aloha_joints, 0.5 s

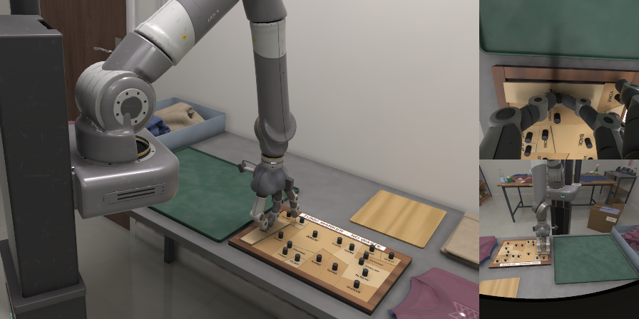R joints -8 43 -2 125 7 11 -27, 484 54 45, 5 1 -100, 92 38 5, 7, tips 0 -17 175, 30 95 176, 0 14 178, -30 94 176. Torso joints 857. Base. Camera -195 -849 713, 49 77 -40, 86 -51 8
[-0.147, 0.754, -0.028, 2.179, 0.124, 0.187, -0.477, 0.05, 0.000, -0.017, 0.175, 0.030, 0.095, 0.176, 0.000, 0.014, 0.178, -0.030, 0.094, 0.176, 0.857, 0.000, 0.000, 0.000]

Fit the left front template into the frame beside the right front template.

[-0.147, 0.769, -0.024, 2.176, 0.130, 0.168, -0.471, 0.00, 0.000, -0.006, 0.171, 0.030, 0.095, 0.176, 0.000, -0.004, 0.169, -0.030, 0.094, 0.176, 0.857, 0.000, 0.000, 0.000]
